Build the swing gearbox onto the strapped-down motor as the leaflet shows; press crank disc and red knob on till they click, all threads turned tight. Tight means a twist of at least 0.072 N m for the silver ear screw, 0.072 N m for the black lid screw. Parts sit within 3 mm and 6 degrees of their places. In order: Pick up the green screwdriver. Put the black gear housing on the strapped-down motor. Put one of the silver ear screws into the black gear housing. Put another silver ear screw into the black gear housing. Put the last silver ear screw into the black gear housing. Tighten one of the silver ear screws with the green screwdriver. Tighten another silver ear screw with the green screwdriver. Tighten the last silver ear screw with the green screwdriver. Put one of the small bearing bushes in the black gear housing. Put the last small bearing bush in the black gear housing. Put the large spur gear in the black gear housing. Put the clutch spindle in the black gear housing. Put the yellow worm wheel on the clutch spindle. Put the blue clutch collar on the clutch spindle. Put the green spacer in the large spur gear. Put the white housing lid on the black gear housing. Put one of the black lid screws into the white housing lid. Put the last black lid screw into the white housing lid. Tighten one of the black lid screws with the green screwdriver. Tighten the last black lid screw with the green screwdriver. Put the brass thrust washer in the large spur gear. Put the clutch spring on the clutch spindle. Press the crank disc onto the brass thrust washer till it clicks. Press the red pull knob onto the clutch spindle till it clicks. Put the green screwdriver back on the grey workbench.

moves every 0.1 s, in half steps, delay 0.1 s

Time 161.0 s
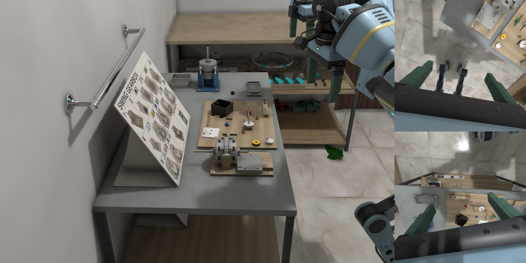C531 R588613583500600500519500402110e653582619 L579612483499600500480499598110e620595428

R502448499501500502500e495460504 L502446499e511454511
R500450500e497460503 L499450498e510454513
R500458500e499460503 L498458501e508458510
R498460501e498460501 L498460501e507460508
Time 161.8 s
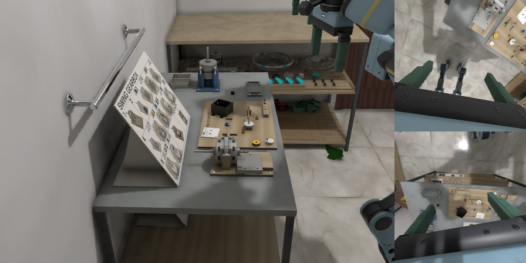C531 R588594583499600500519500402110e651565620 L579593483499600501480499598110e624576432

R497470499499500498500e494466502 L498470501e504464505
R497482499e495476504 L497484499499500498500e502474499
hold
R498500501
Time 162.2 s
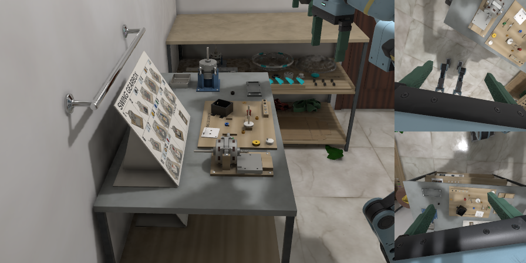C531 R587588583500600500519500402110e650558621 L579587483500600500480500598110e625569433

hold
hold
hold
hold
hold
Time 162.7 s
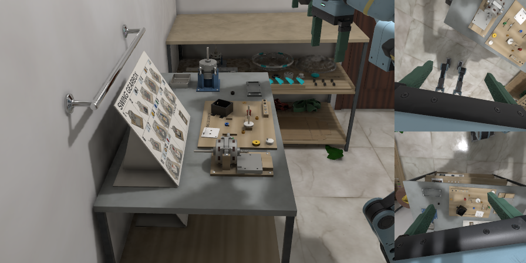C531 R587588583500600499519500402110e650558621 L579587483500600500480500598110e625568433

R499500498499498503500
R497500497498498505500
R495498498497498508500e510500504
R495498498496496510500
R494496496494496513500e518502508
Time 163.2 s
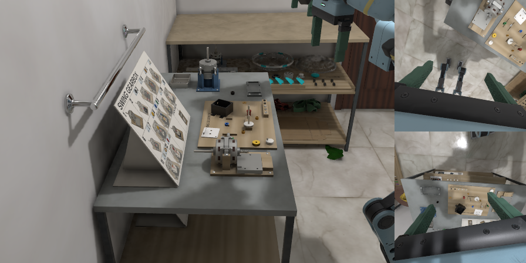C531 R587588583497600498520499402110e651559622 L579587483500600500480500598110e625568433

R492496497491496515500e522502506
R490494496492494516500e525502507
R490492496490494519500e525504509
R489490494490494523500e529506512
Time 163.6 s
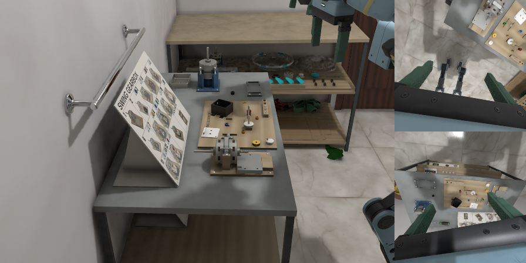C531 R585587582487599493523496403110e655559623 L578587483500600500480500598110e625568432

R486488493489492526500e529508514
R486486493489490526500e531510513
R486484493490490528500e533512512
R485480491489490532500e536516515
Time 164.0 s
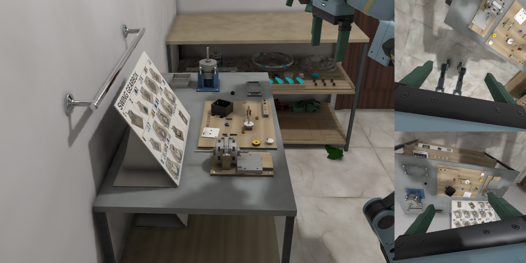C531 R582584581469594484531494405110e662561626 L579587483500600500480500598110e625568432

R485476491488490535500e537518517
R484472493487488538500e538522519
R481468497488488539500e536524520
R480462499488490544500e536530520
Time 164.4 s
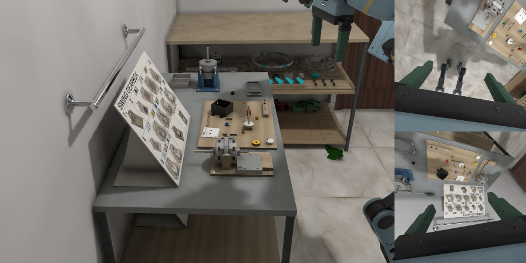C531 R579580579448581473540495408110e669564629 L579587483499600500480500598110e625568433

R478456505489492548500e532534521
R473450513492494551500e529538523
R470446521494496554500e522542523
R466444529496498560500e515548526
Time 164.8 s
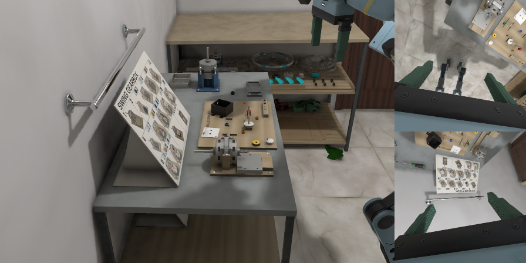C531 R575572580428560464546502411110e676571634 L579587483500600500480500598110e625568432

R467440535499500561500
R469436536503500561500
R472438533505500561500
R478442526507500560500e485550521
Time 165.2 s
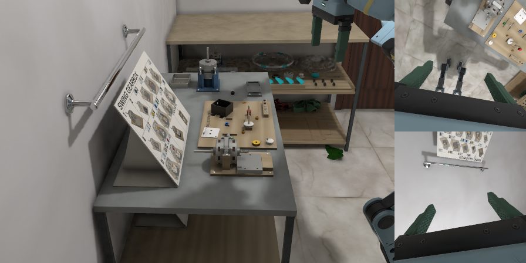C531 R567557587409518463541524412110e678582639 L579587483499600500480500598110e625568432

R488448518511498558500e480550519
R495452509512496556500e476546516
R501458497514494555500e477540513
R509464485517492553500e475540512
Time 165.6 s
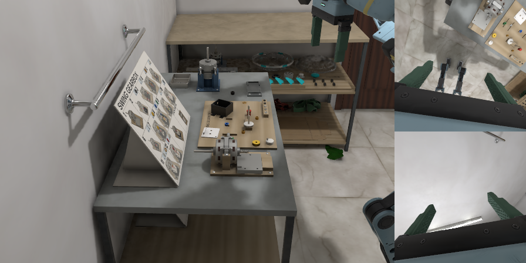C531 R564547591409486461529543415110e674593644 L578587483500600500480500598110e625568433

R517470474519488553500e468542511
R525478462522486554500e463542509
R532488450524484555500e462540507
R540498439527480552500e458532502
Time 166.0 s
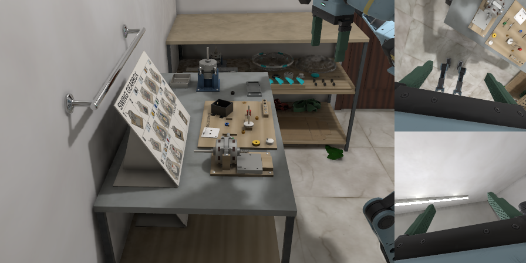C531 R567539586427455449512565425110e667601646 L579587483499600500480500598110e625568432

R545510430529478551500e457530500
R549522424533478549500e456526498
R552536421534476547500e455524496
R556548419536474546500e455520495
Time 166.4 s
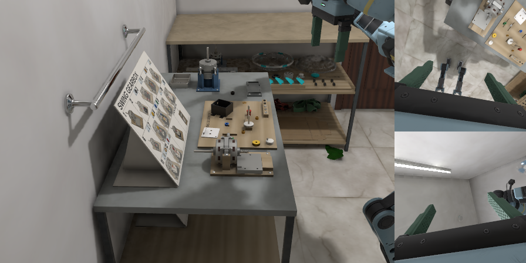C531 R576541571456446428494582442110e658608646 L579587483500600500480500598110e625568433

R557562417538472545500e454518493
R556574421541470544500
R554586426545470542500
R551594434544472540500
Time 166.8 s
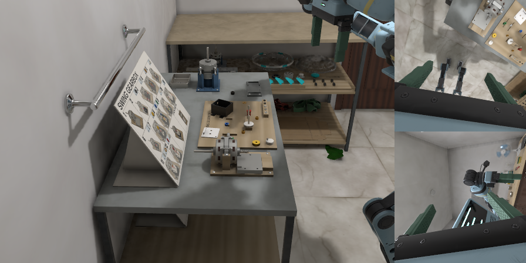C531 R589554553489460409474590464110e649612645 L579587483500600500480500598110e625569433

R547602440546472540500e456504488 Le498500501
R541606451547472537500e459500484
R537614459552472537500e456498481
R527618470553474535500e456498483
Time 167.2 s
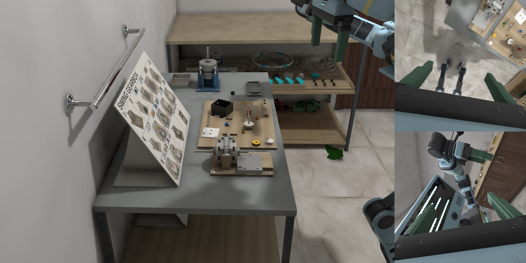C531 R599575540516493401453587486110e640613642 L579587483500600500480500598110e625569433

R517610484550476532500e463492483 Le500498500
R512606493550478532500e462492481
R503598503549480530500e463492483
R496592510550482527500e466486481 Le500498500
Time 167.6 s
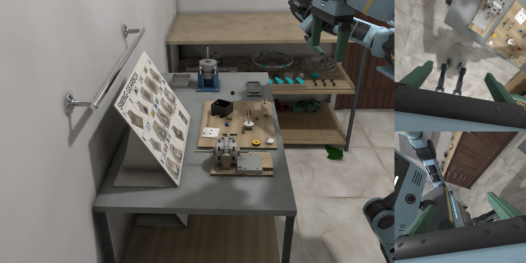C531 R603599535530535411433574507110e631612638 L579587483500600500480500598110e625568432

R490586517547484526500e471486482
R486578523547486526500e473484481
R479566528545488525500e473484481
R476556531541490522500e475488482
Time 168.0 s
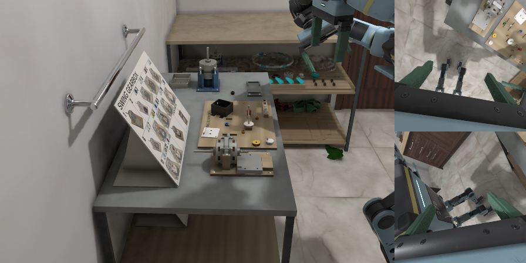C531 R602616538530566431420557520110e625609635 L578587483500600500480500598110e625568432

R474550532541492520500e479488485
R472542533539494521500e481484484
R472532533536494520500e483482485
R474524532533496517500
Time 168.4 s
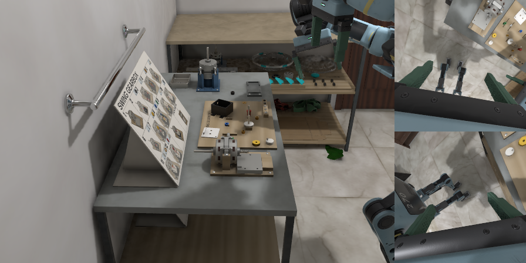C531 R596629546520590460410533529110e620606631 L579587483500600500480500598110e625568433

R475518529530496516500
R476514527528498515500
R478510526525498514500
R481506523520498511500e495486493
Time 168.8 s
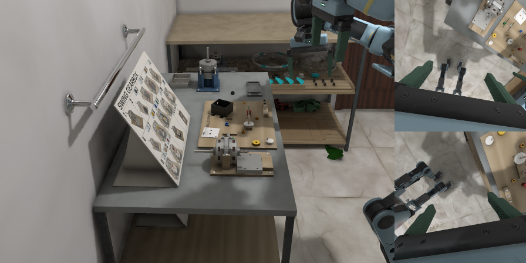C531 R590634552510598482406515532110e617604628 L579587483500600500480500598110e625568432

R484504519517500510500
R487502516515500509500
R490502513511500506500
R492500507508500503500
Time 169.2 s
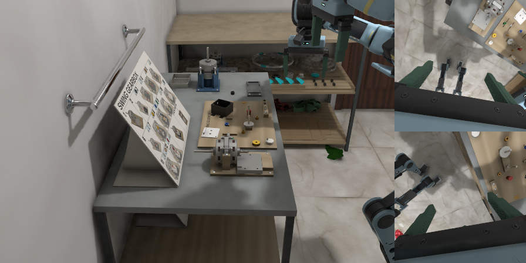C531 R587635557502600496405503532110e616602627 L579587483499600500480500598110e625568432

R495500504505500502500
hold
hold
hold
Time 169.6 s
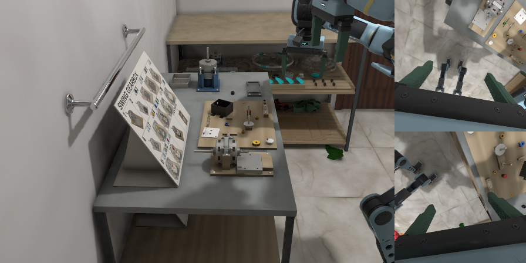C531 R586635558500600500405500533110e615601626 L579587483500600500480500598110e625568432

B506499501
B517496501
B531492502
B543489504
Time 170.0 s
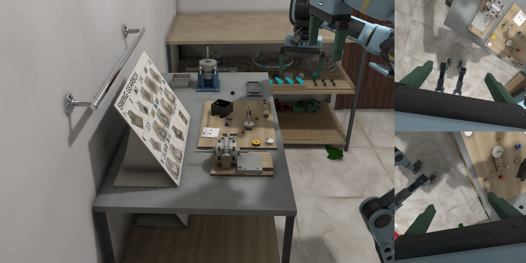C531 R584634558500600500405500532110e612601626 L577586483499600500480499598110e622568432

B552487505
B558486505
B560485505
B559486505
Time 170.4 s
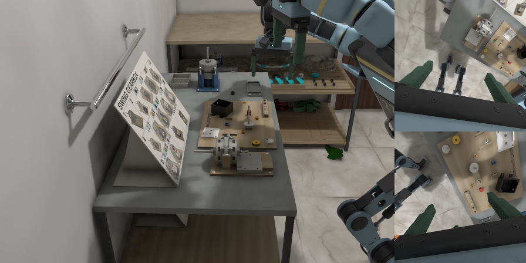C531 R556635557500600500405500531110e588601626 L551587482499600500479500598110e601568432

B557486505
B551488504
B542490503
B530492502
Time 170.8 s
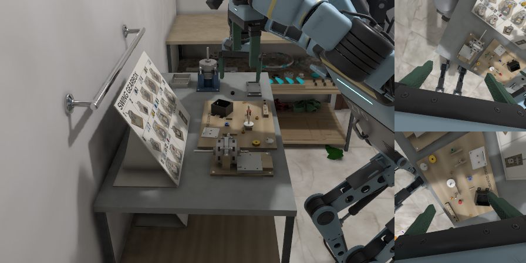C531 R531635556500600500404500530110e561601625 L526587481500600500477500597110e577568432

B517495502
hold
hold
hold
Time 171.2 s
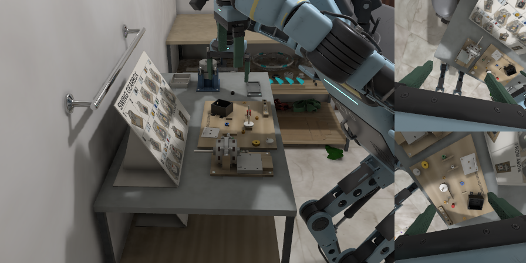C531 R524635556500600500404500529110e551601625 L520587481500600500477500597110e568568432

hold
hold
hold
hold
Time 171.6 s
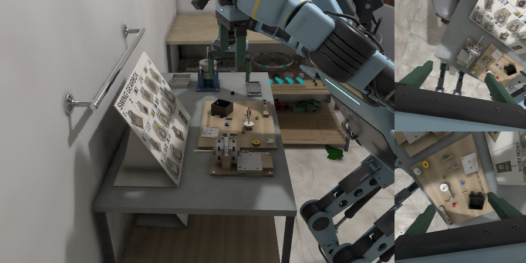C531 R525635556500600500404500529110e552601625 L520587481500600500477500597110e569568432

R487500522500498500460 L513512476500486500460
R468500546500496500460 L522526449500472500460
R453500564500494500460 L530536425500460500460
R445500576500492500460 L538540412500452500470e531514393
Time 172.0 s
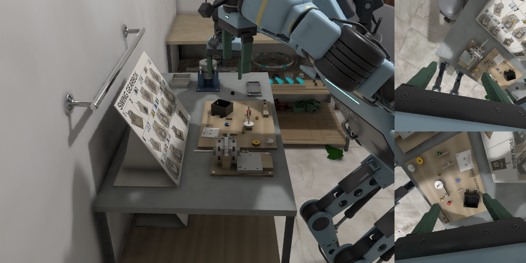C531 R520635562500600500404500527083e554603627 L523591474499600500464500593087e569570424

R441500583500492500462 L541544408499450498500e540516394
R440500586501492502500 L543542408499450498500e545520401
R440502586501492502500 L541544408499450498500e549526406
R438506587501492504500 L540544406499448498500e557524411
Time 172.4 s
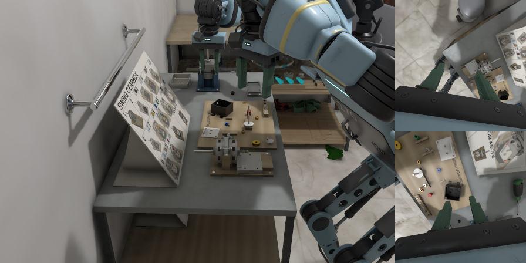C531 R509635578500600499402500522038e559606632 L531599456499600500436500577064e577573401

R437508585503492508500 L542544406499448498500
R437510585503492514500 L541542408500448500500
R435510583502492518500 L541544408500450500500
R435512583502492518500 L542544410500450500500
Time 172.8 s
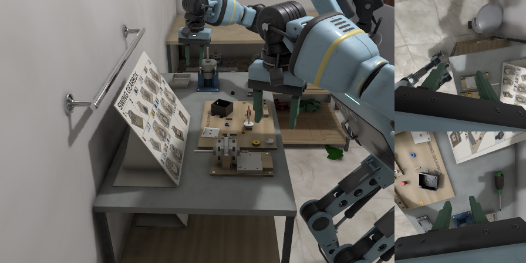C531 R494637599494600500401494515038e561608634 L540610433499600500409499541064e590580383

R435516584504492516500 L541542408499450498500
R435520579504492516500e500500500 L539542409499450498500e577532448
R437528561503494514500 L539544409500450500500
R444536544502496510500 L540542411500450500500
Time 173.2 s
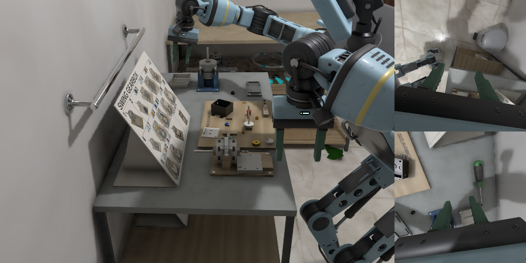C531 R482640615484599501402484510038e562609634 L548618416500600500400500510064e605588370

R449546525502498506500 L533536426499460498500
R452552513 L524526449499472498500
R455556504 L512512474498486501500
R456556503 L504504492498494501500
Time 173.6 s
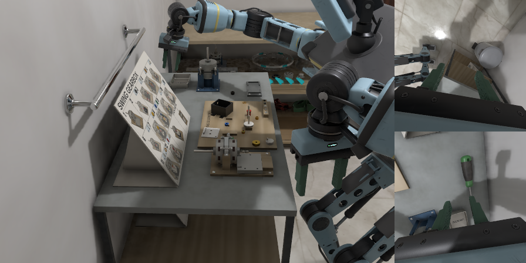C531 R470651622480598502402480508038e558610631 L555626399500600501402500478064e618595363

R456556503
R458554502
R465548502
R471538502
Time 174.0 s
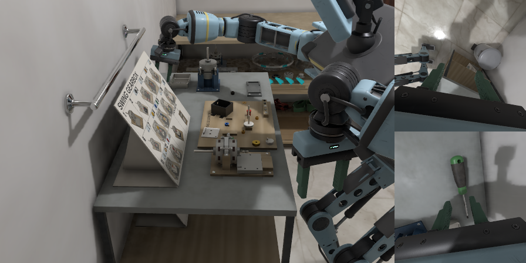C531 R461663622480598502402480508038e551614626 L555626399500600500403500477064e619596362

R484522502
R494508500
hold
hold
R500522500500504500500
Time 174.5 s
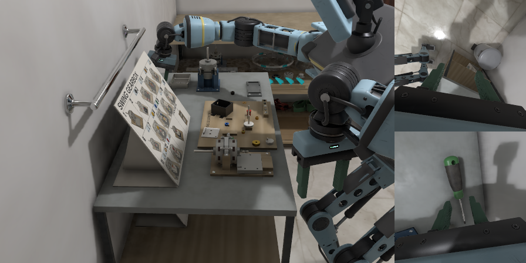C531 R458667623480598502402479508038e547615622 L555626399500600500403500477064e619596363

R497544499500508500500
R496552499500506500500 L500500500
R494548500498504501500
R496542499
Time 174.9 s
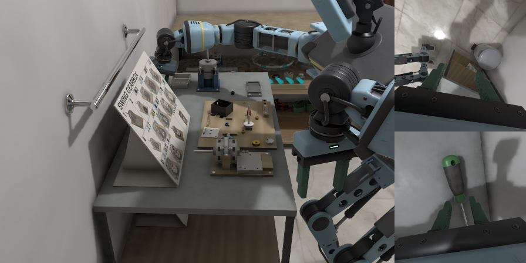C531 R458674623480598503403479512038e547618622 L555626399500600500403500477064e619596363

R494534500
R496520499
hold
R500506500500500500463
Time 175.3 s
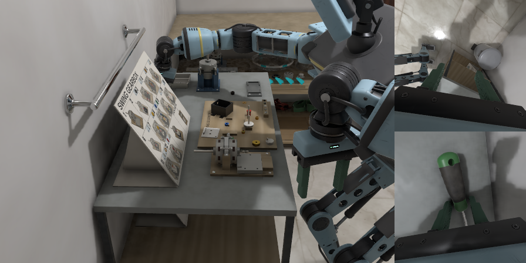C531 R457681623479598502403479513038e545621620 L555626399500600500403500477064e619596363

hold
hold
hold
hold
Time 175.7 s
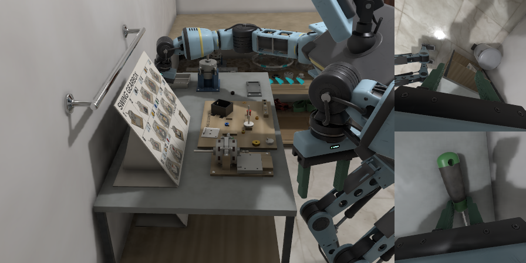C531 R457681623479598502403479513027e545621620 L555626399500600500403500477064e619596362

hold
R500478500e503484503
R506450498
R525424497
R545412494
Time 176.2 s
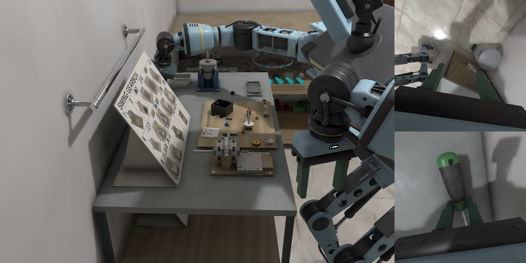C531 R457677623479598502403479513027e546618621 L555626399500600500403500477064e619596362

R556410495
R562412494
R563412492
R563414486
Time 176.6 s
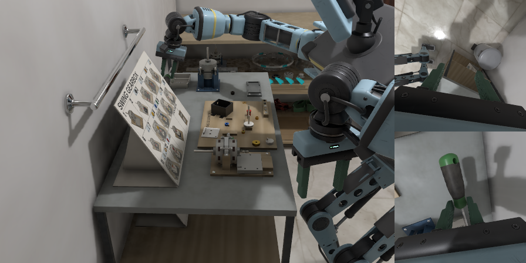C531 R470655621479598502403479513028e556613630 L555626399500600500403500477064e619596362

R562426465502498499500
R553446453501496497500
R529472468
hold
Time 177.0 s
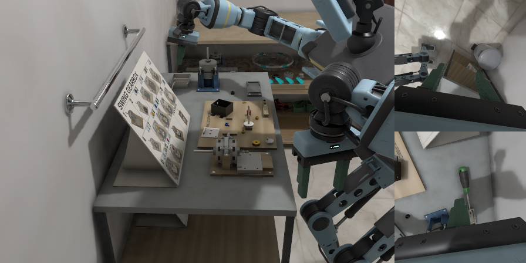C531 R481642615479598503403478511000e563610635 L555626399500600500403500477064e619596362

hold
R488512513496500495540
R475524526491502488540
R465536538486504484540
